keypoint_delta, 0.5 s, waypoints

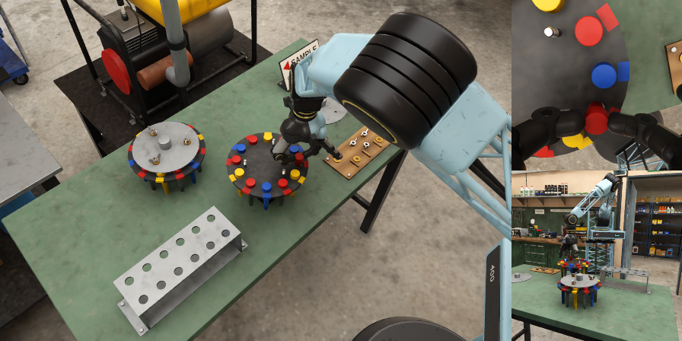R 118 880 692, 0 100 -1, 94 0 35, 20, tips 0 -23 157, 30 95 176, 0 20 159, -30 108 170. Base. Camera 1036, 0 80 59, 100 0 0

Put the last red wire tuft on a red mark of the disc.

R500518499513501506485501496t500507497i500500500m500490495r500501500 B500500500
